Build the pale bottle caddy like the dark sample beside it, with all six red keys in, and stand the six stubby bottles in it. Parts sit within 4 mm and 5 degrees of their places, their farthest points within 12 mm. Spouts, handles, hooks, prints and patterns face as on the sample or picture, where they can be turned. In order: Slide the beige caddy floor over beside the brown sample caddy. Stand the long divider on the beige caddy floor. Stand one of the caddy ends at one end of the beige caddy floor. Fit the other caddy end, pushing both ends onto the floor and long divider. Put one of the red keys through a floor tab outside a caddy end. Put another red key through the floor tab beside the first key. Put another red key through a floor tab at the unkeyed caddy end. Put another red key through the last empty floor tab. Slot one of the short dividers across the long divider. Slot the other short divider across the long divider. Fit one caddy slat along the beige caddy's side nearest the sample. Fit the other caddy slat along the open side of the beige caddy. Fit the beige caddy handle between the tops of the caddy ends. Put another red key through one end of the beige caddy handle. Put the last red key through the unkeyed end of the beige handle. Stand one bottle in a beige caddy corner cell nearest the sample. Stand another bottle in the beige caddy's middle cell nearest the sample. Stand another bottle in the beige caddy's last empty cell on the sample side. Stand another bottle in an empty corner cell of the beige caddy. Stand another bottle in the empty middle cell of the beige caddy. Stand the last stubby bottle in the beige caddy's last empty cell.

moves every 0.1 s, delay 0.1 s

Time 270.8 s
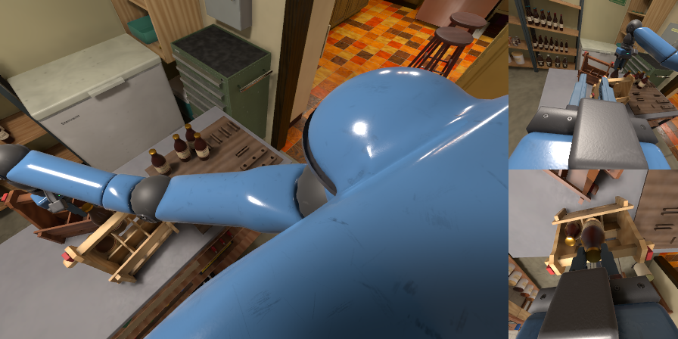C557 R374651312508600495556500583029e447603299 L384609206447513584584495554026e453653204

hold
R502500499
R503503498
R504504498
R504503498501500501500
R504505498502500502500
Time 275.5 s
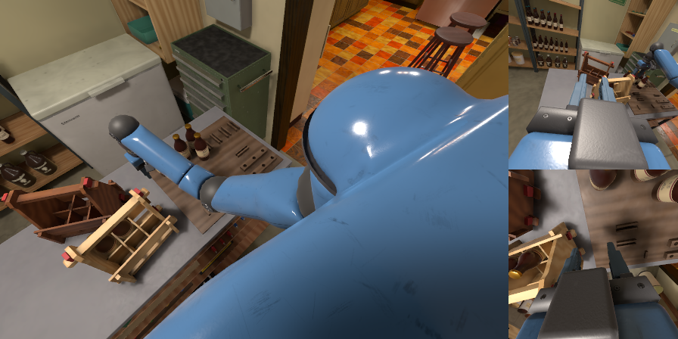C557 R409667358497600503569500572051e476630315 L384609206447513584584495554026e453654204

R540504534501504500500
R540504534500505500500
R537503532500504500500
R533504528501504500500
R526503522501503500500
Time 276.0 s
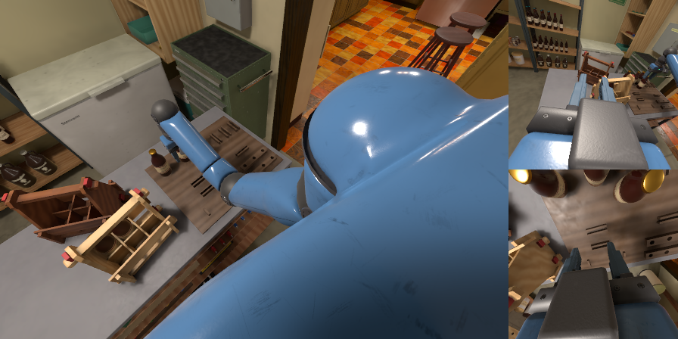C557 R431669377496600504575500566051e487635321 L384609206447513584584495554026e453654205

R518502516501502500500
R509501508
hold
hold
hold
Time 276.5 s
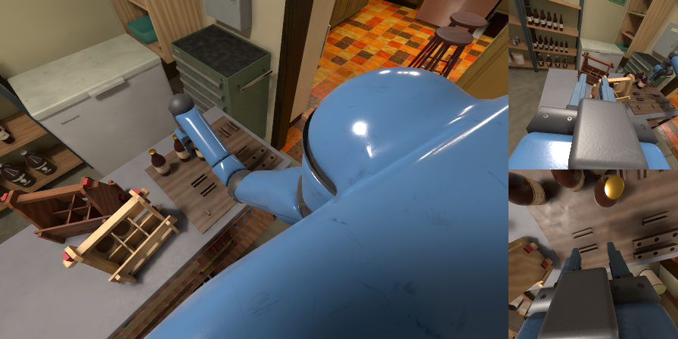C557 R439671384496600505577500564051e491636323 L384609206447513584584495554026e453654204

hold
R500500500
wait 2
B500499501
B498495507
B493487519
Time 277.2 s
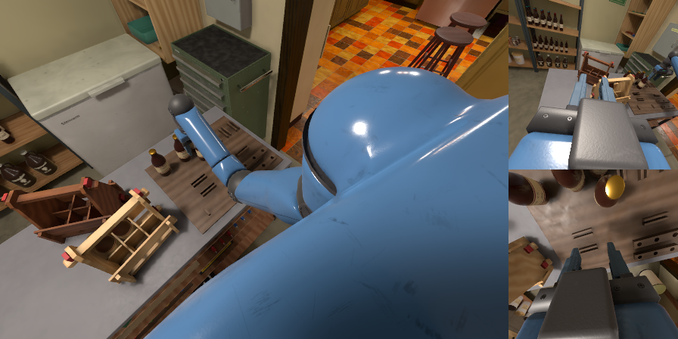C557 R439671384496600505577499564051e492636323 L384609206447513584584495554026e453654205

R501500501 B489478532
B485470543
B483464552
B482460557
B482458559
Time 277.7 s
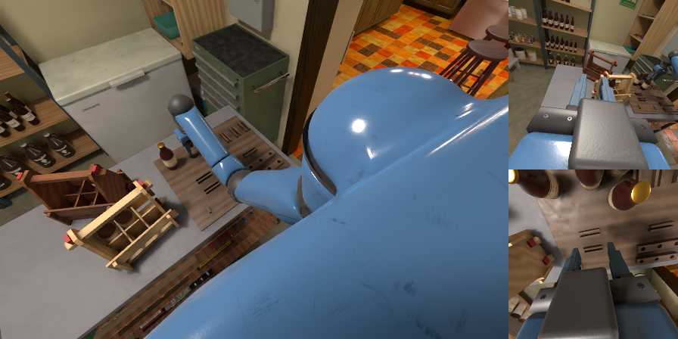C557 R439671384497600506577499564051e492636324 L384609206447513584584495554026e453654205

B482460558
B483464554
B486469546
B489476535
B493485523
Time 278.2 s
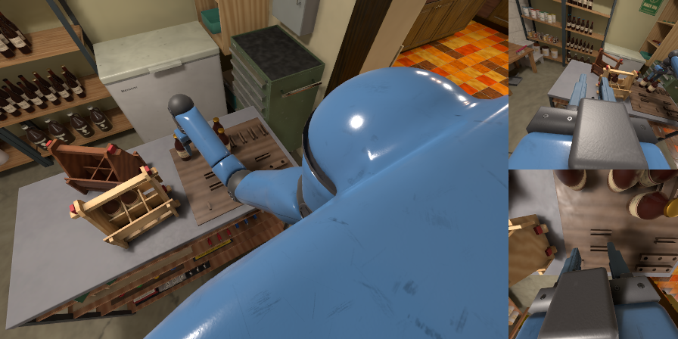C557 R439671384496600505577499564051e491635323 L384609206447513584584495554026e452653204

B497494510
hold
hold
hold
hold
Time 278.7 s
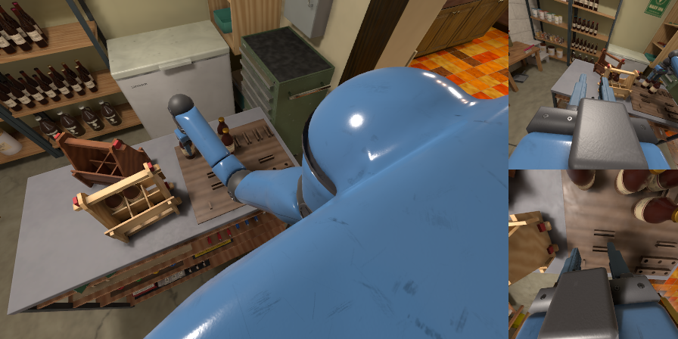C557 R439671384496600505577499564051e492636323 L384609206447513584584495554026e453654204

hold
hold
hold
hold
hold
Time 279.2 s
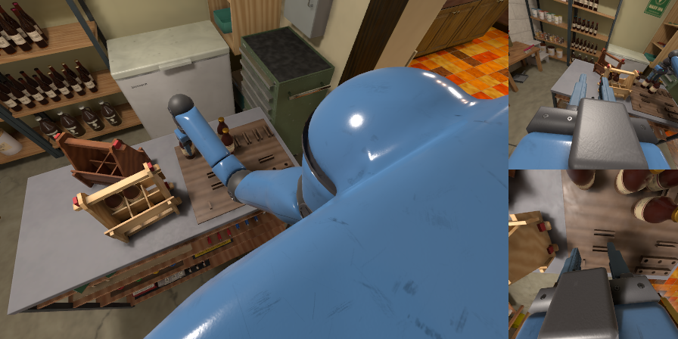C557 R439671384496600505577499564051e491636323 L384609206447513584584495554026e452654204

R507500509500501500500
R517500520501503500500
R526499529501504501500
R531499535500504501500
R533499538500504501500
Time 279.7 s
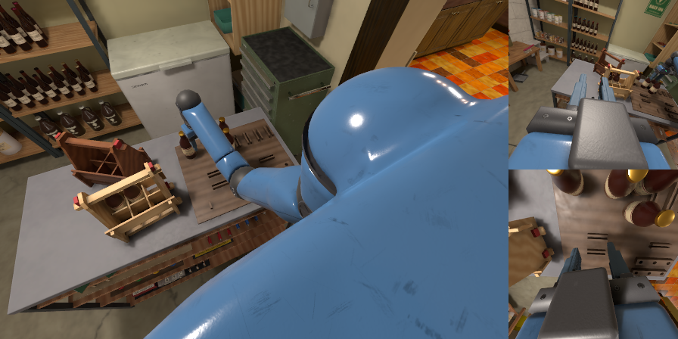C557 R446671392496600506579499561051e494635327 L384609206447513584584495554026e453654205

R532499538501504500500
R529499535501504500500
R525501531501503500500
R519503523501502500500
R513503516501502500500
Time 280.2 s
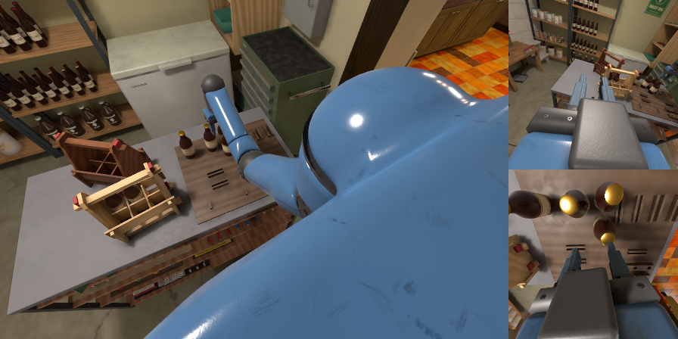C557 R461671410496600507583500555051e499629338 L384609206447513584584495554026e453654204

R507502508
R503501503
R500500500500500500500
hold
hold
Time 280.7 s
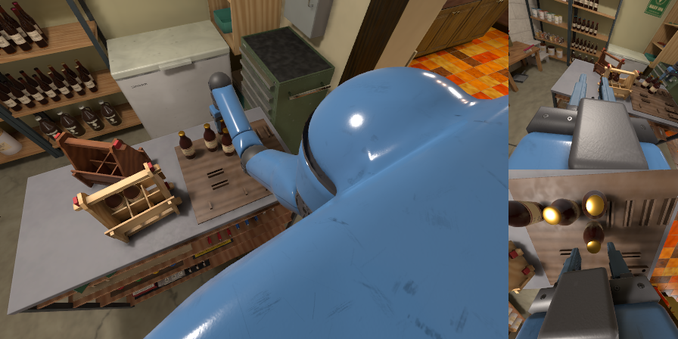C557 R466672416496600508584500554051e501628340 L384609206447513584584495554026e453654204

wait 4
R501499500
hold
hold
hold
R501507500
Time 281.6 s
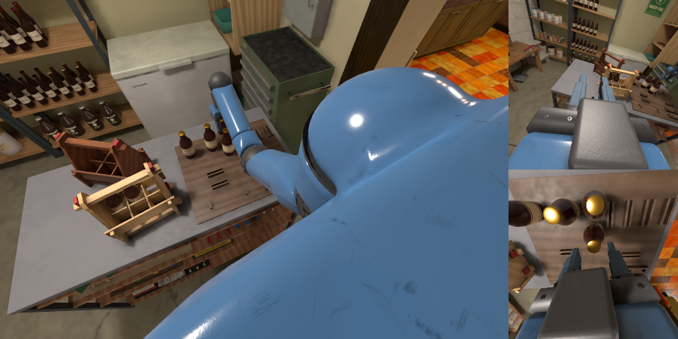C557 R466672416496600508584500554051e501628340 L384609206447513584584495554026e453654205

R502514501
R501516501499500500500
R500514501
R500508501
hold
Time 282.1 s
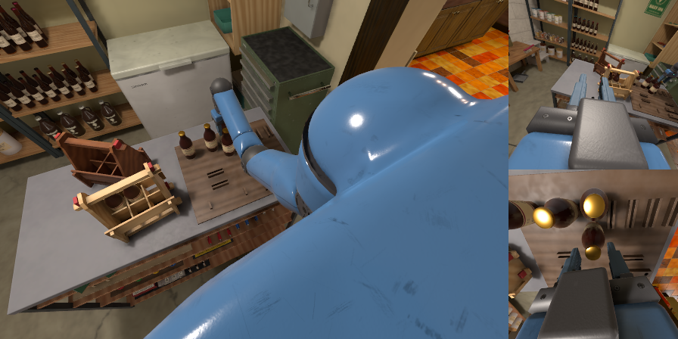C557 R466679417496600507584500554051e501628340 L384609206447513584584495554026e453654204

hold
R500499500500500500460
R500500500500500500460
R500500500500500500460
R500500500500500500460
hold
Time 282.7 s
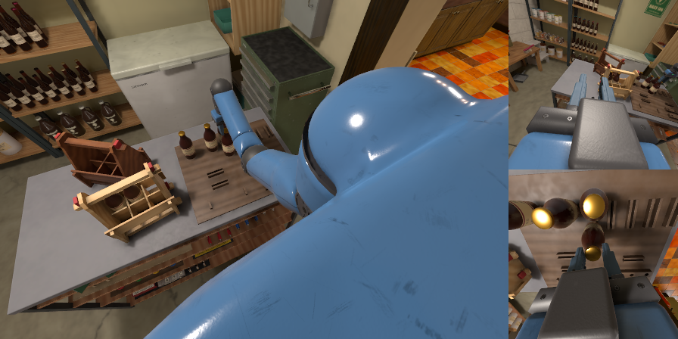C557 R466679417496600507584500554028e501628340 L384609206447513584584495554026e453654205

hold
R500499500
R500494500
R501489500
R500485500
R500486499
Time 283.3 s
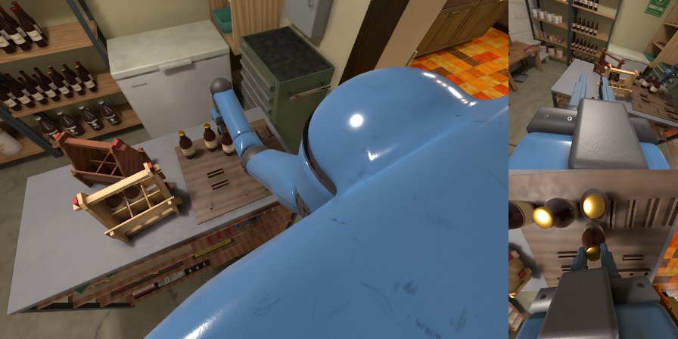C557 R466677416496600506584500554028e501628340 L384609206447513584584495554026e453653204

R500488499
hold
hold
R500497500
R499496499
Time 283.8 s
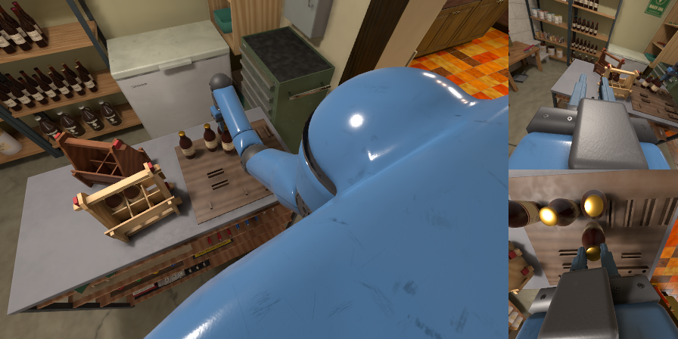C557 R466674417496600507584500554028e501627341 L384609206447513584584495554026e453653204

R491491492
R481485484
R470480477499499500500
R463477474498499500500
R459476474
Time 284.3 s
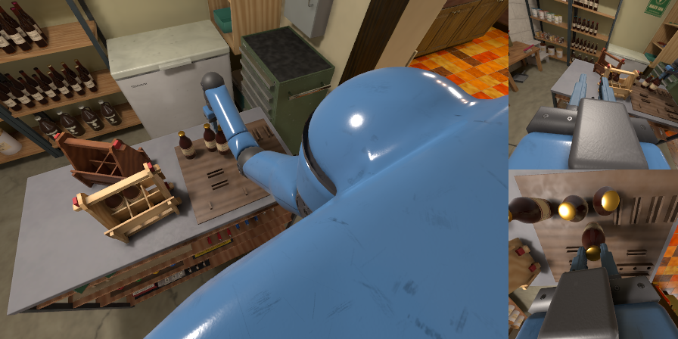C557 R458669411496600506584500554028e497628338 L384609206447513584584495554026e452653204

R457478477
R456479480
R455480481
R454481482500500501500
R453482482
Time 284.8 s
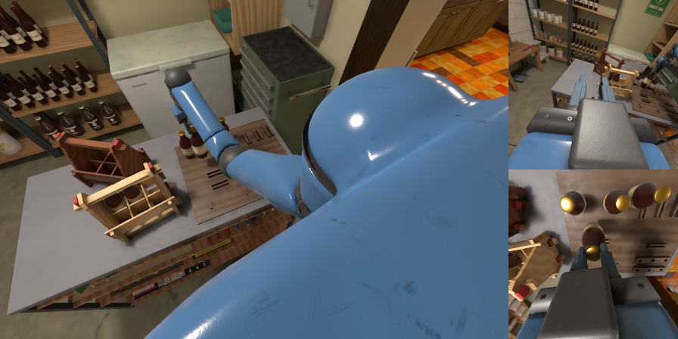C557 R435658399496600505584501554028e485622336 L384609206447513584584495554026e453653204

R453482482
R453483481500500501500
R453485479
R454486477500499502500
R456488474
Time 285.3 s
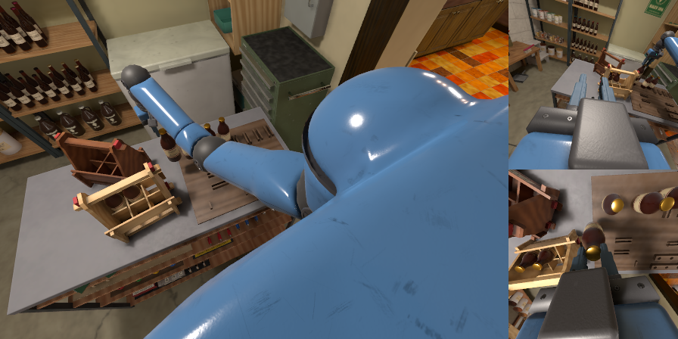C557 R408651388495600504584502554028e469610334 L384609206447513584584495554026e453653204

R459490472
R465492471499500501500
R473494473
R483496475
R491497477499500499500
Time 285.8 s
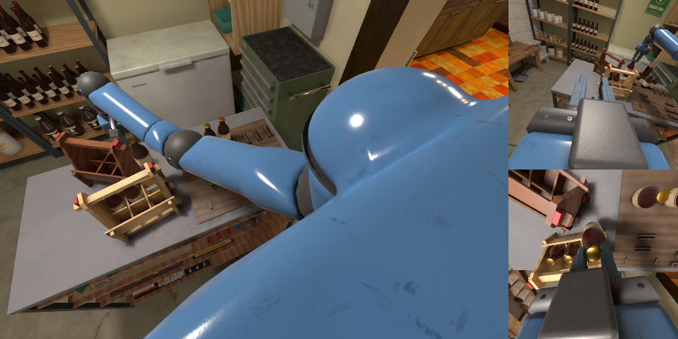C557 R387648374493600503584504555028e458599328 L384609206447513584584495554026e453653204

R498499478499499498500
R503501478499499496500
R507502480499500496500
R509502484499500497500
R507500490499499498500
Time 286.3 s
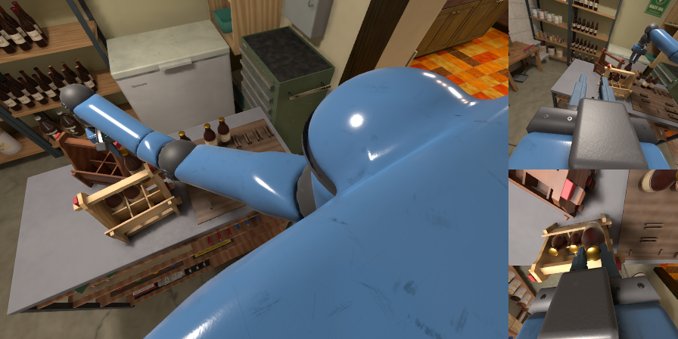C557 R386649362498600502583501555028e456603322 L384609206447513584584495554026e453653204

R504498496
hold
R501498500
hold
hold
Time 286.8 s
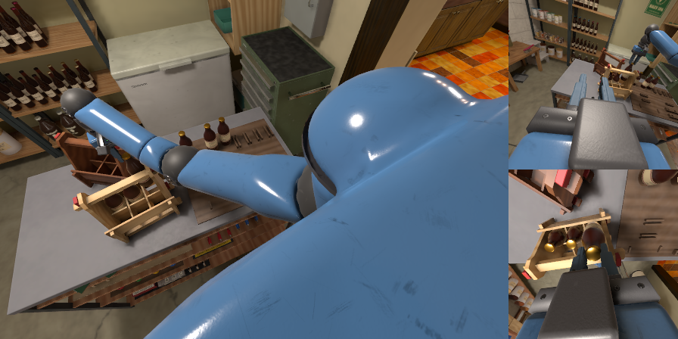C557 R388650359500600501583500556028e457605321 L384609206447513584584495554026e453653204

hold
hold
hold
R501496499
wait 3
R502500498
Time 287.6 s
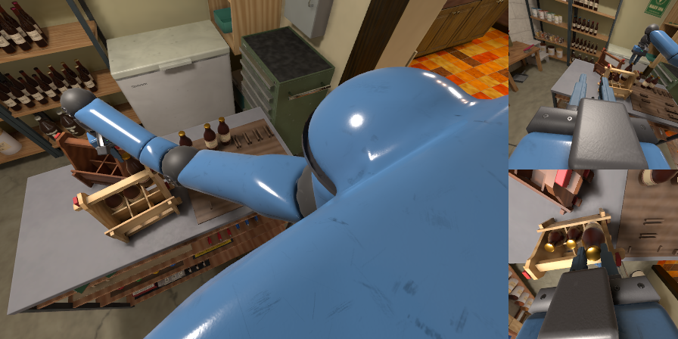C557 R388650359500600501583500556028e457605321 L384609206447513584584495554026e453653204

R503502497499500499500
R504503496
R504503496
R504506496501500501500
R503507495502500502500
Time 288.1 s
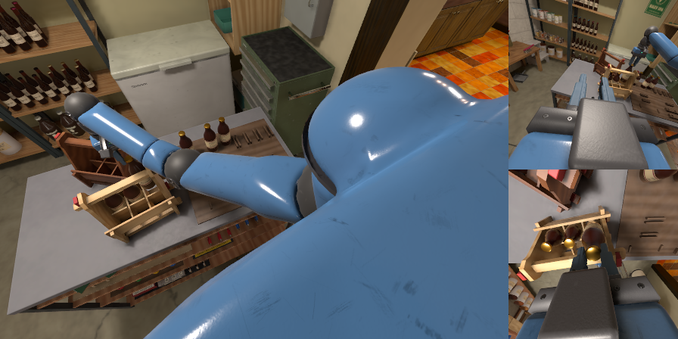C557 R389652358501600500583499556028e458607320 L384609206447513584584495554026e453653204

R503507495503500502500
R503506496
R503505497502500501500
R502505497
R502507496501500501500
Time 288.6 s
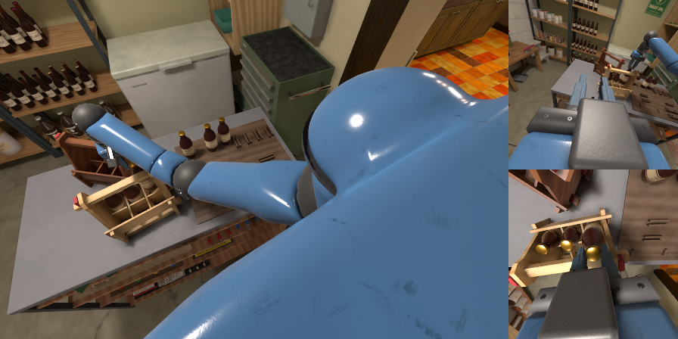C557 R390658356497600505583499556028e461614317 L384609206447513584584495554026e453653204

R502509496502500501500
R502515498
R501520499
R501523499
R500520499
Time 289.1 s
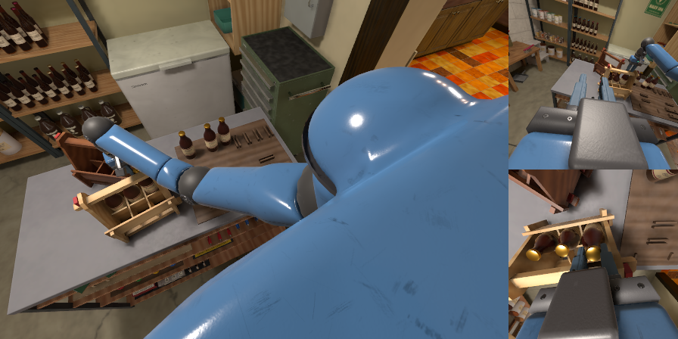C557 R391667355496600507583499556028e463618315 L384609206447513584584495554026e453653204

R500515500
R501509500
R501503499
hold
hold
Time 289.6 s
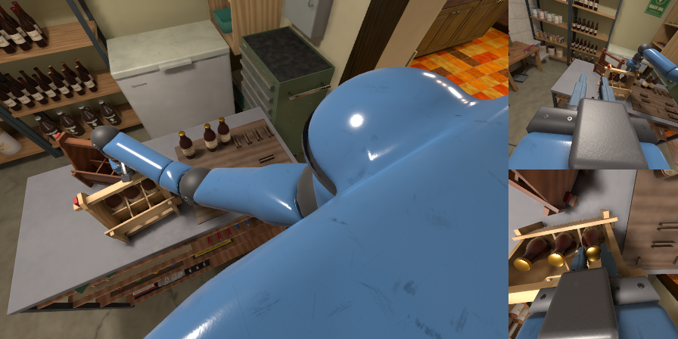C557 R390675355497600507583499556028e464619315 L384609206447513584584495554026e453653204

hold
R501500500500500501510
R501500500500500501506
hold
hold
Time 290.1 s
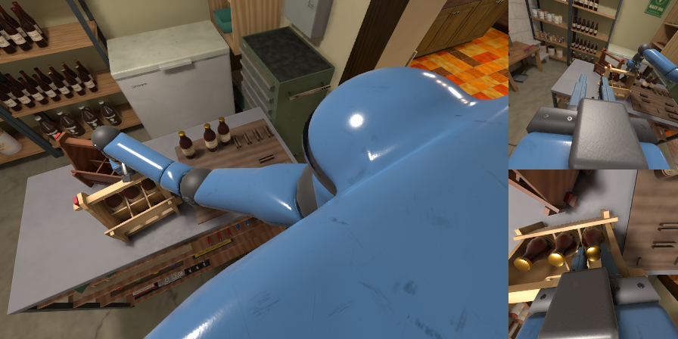C557 R390675355496600507583500556028e464620315 L384609206447513584584495554026e453653205

hold
hold
R500498499
R500490499
R500483500
R495485505501501500500
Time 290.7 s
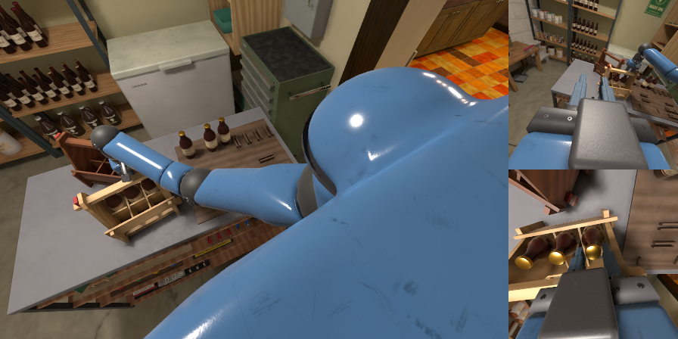C557 R391674355496600507583500556034e464620315 L384609206447513584584495554026e453654205

R489491511502501501500
R491495518503500502500
R498497524504500503517
R510496530504500503500
R521493535505501504500
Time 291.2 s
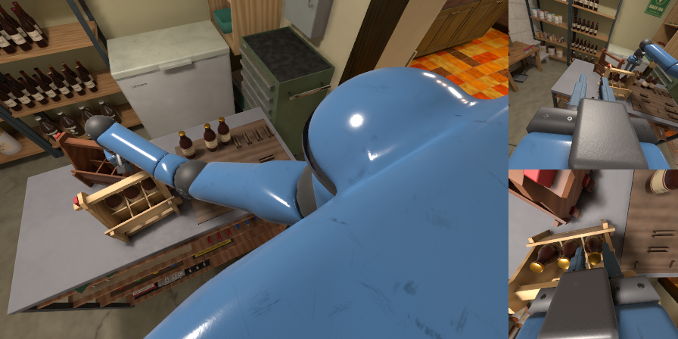C557 R387668363493599511583500555034e462615318 L384609206447513584584495554026e453654205

R526494539506501504500
R528496541506501504500
R528498542505500503500
R527502542505500503500
R527504542505501503500
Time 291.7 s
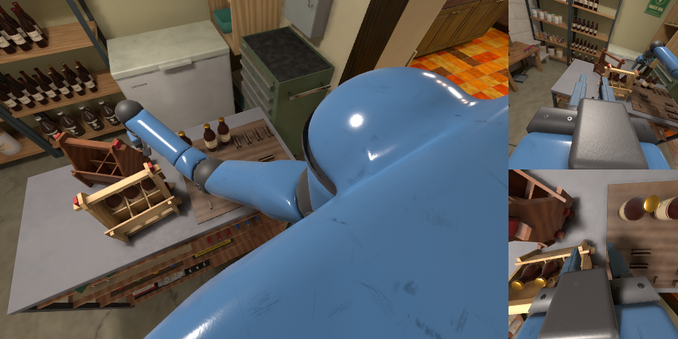C557 R401666384486597521584500554051e471621324 L384609206447513584584495554026e452654205

R528507539504501502500
R526508536504500502500
R524508531503500501500
R518507523502501501500
R512504516
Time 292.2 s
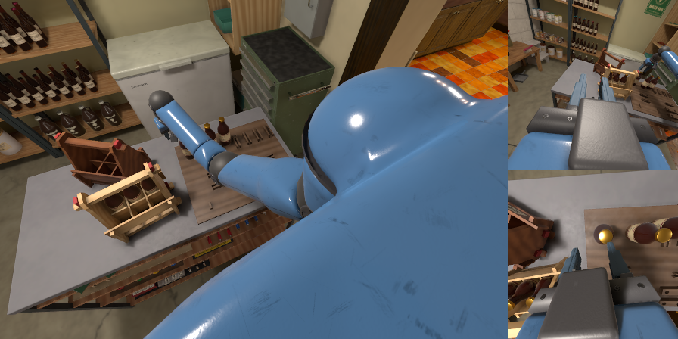C557 R415670405483595528584500554051e480623331 L384609206447513584584495554026e453654204

R506502508
hold
R500500500
hold
R501500500
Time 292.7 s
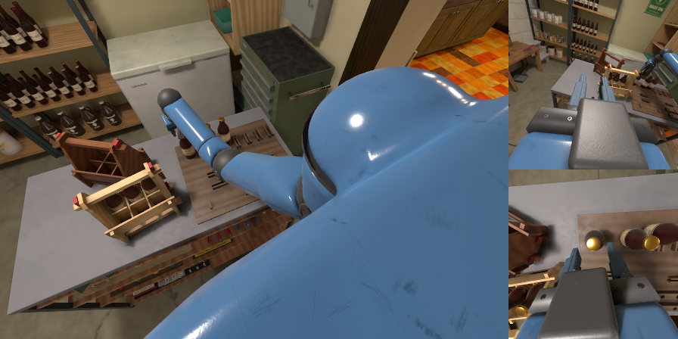C557 R418671410482594529585500553051e482623333 L384609206447513584584495554026e453654205

hold
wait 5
R500500500
hold
hold
R497509503
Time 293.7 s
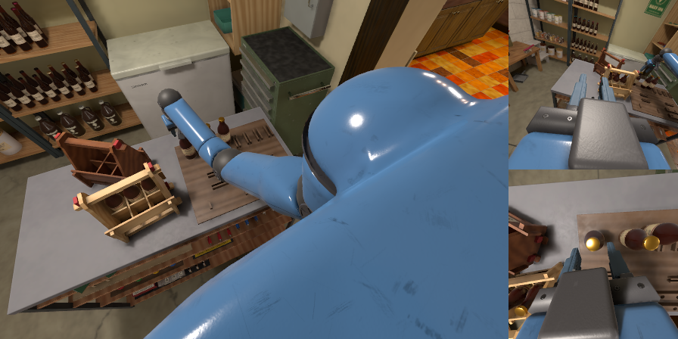C557 R418671410482594529585500553051e482623333 L384609206447513584584495554026e453654204

R495517507501499500500
R496520507
R497517506
R498510503
hold
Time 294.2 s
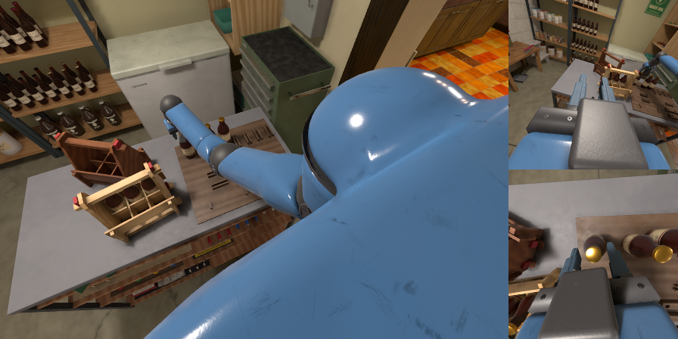C557 R417679412482594529584499554051e480620335 L384609206447513584584495554026e453654204

hold
R500499500500500500460
R500499500500500500460
R500499500500500500460
R500500500500500500460
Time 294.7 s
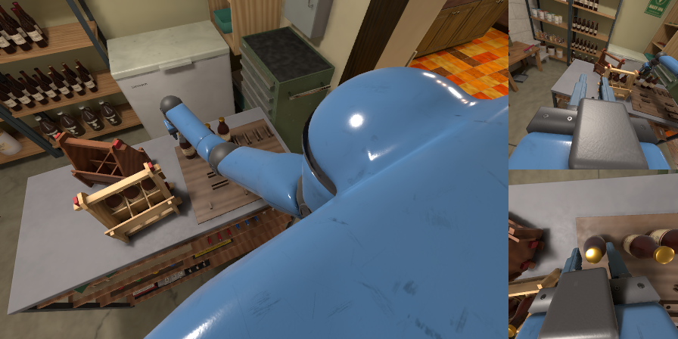C557 R416680413482594529584499554041e480619336 L384609206447513584584495554026e453654205

R500500500500500500466
hold
R500499500
R500494500
R500489500
R500486500
R500487500
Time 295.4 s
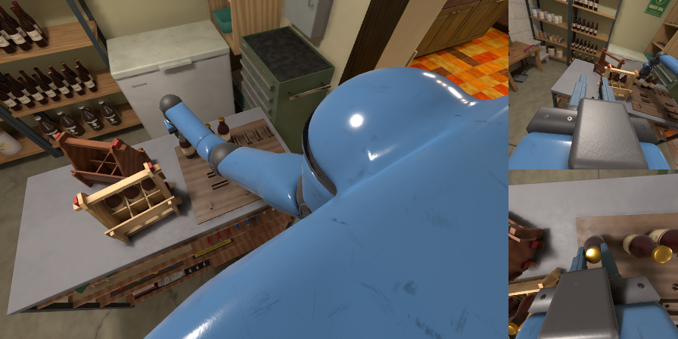C557 R417678412482594529584499554029e480619335 L384609206447513584584495554026e453653204

R501490499
hold
hold
hold
R494488494
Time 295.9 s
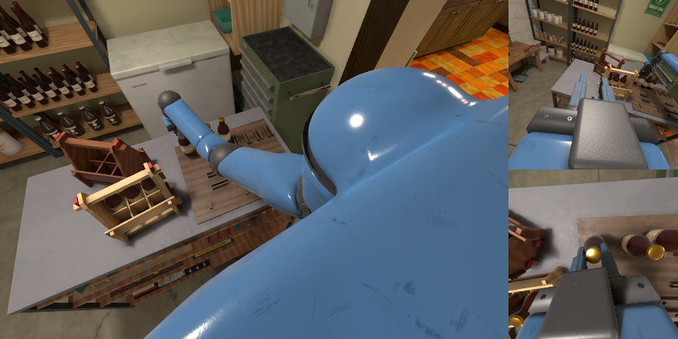C557 R416675413482594529584499554029e480620335 L384609206447513584584495554026e453654204

R488476487
R483465481
R480459476500500501500
R477456475
R477457475
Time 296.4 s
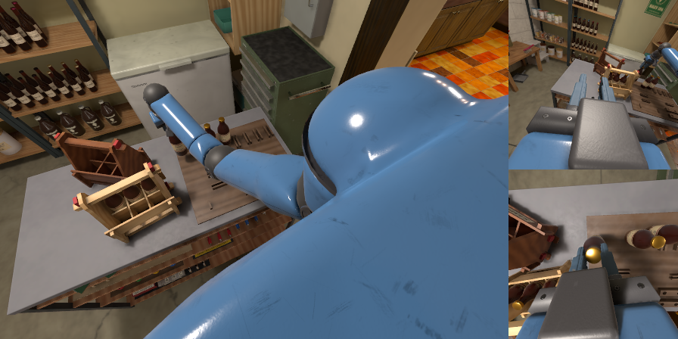C557 R410662405482594529584500554029e476619332 L384609206447513584584495554026e453653204

R476458474
R476459473501499501500
R476459472
R476461471
R474463469
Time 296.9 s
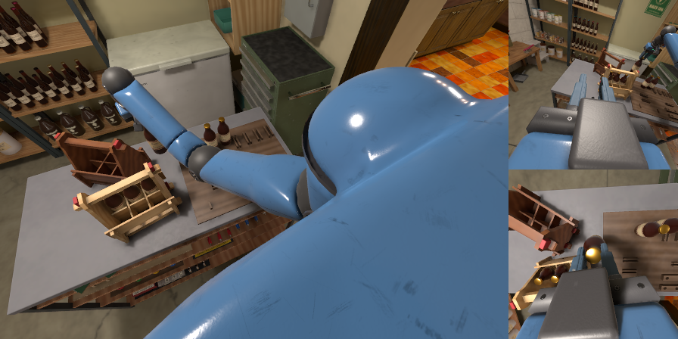C557 R397640390481594529584500554029e467613328 L384609206447513584584495554026e453653204

R474466467501499501500
R474470464501498502500
R473473462501498502500
R474476459501497502500
R476479456501496503500
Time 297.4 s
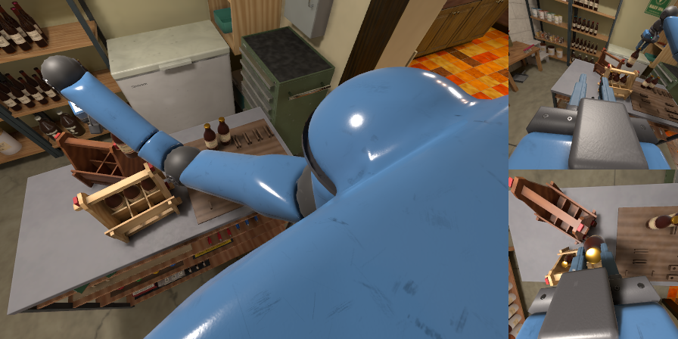C557 R382623372479593530583501556029e457605320 L384609206447513584584495554026e453653204

R478483453501495503500
R481487451501494504500
R488493450502493505500
R496499449502493504500
R507504449501494503500
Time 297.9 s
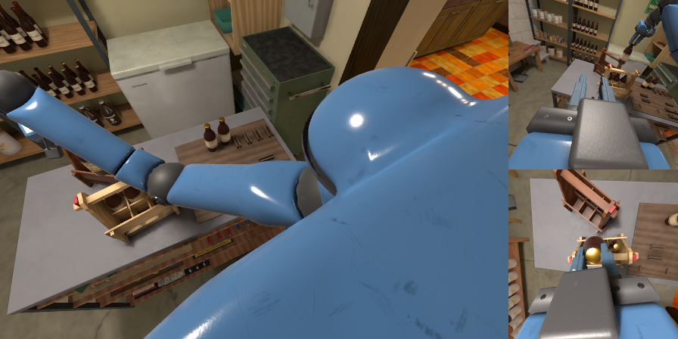C557 R371615346470591530576505564029e452607308 L384609206447513584584495554026e453654204

R515507453501494503500
R519510461502495503500
R519511469502496502500
R516512477
R512512483
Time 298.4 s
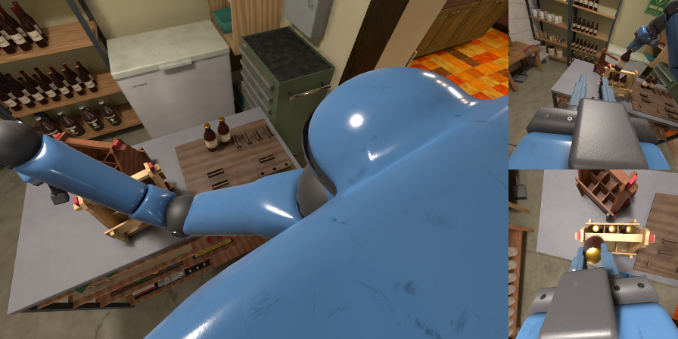C557 R378620322462588529569506572029e459621295 L384609206447513584584495554026e453654205

R508515486501501500500
R505521488501502499500
R499530492500505498500
R493538497500509497500
R487540503500511497500
